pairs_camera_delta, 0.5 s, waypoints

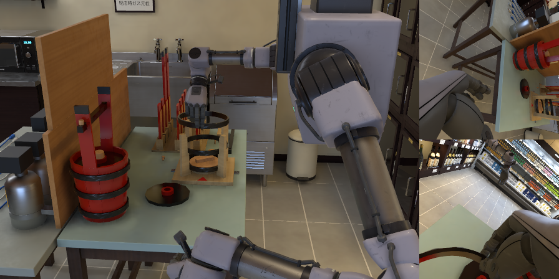R -32 -56 1629, -1 95 31, -8 31 -95, 0, tips 14 37 124, 21 52 126, 5 52 125, -12 42 56, -28 39 51. L -24 241 978, 38 -26 89, 70 -54 -46, 96, tips 15 12 123, 26 -105 124, 5 -106 125, -16 -106 122, -40 -102 103. Base. Camera 795, 0 -93 -37

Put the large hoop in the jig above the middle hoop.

R: position x=+4 y=-14 z=+45 rotation rx=+0.6 ry=+0.2 rz=-0.5 thumb thumb_x=+6 thumb_y=+36 thumb_z=-20 index index_x=-2 index_y=-22 index_z=-11 middle middle_x=+0 middle_y=-17 middle_z=-10 ring ring_x=+0 ring_y=+0 ring_z=+0 little little_x=+0 little_y=+0 little_z=+0 | L: position x=+0 y=+0 z=+0 thumb thumb_x=+0 thumb_y=+0 thumb_z=+0 index index_x=+0 index_y=+0 index_z=+0 middle middle_x=+0 middle_y=+0 middle_z=+0 | base forward=+0 left=+0 turn_left=+0.0
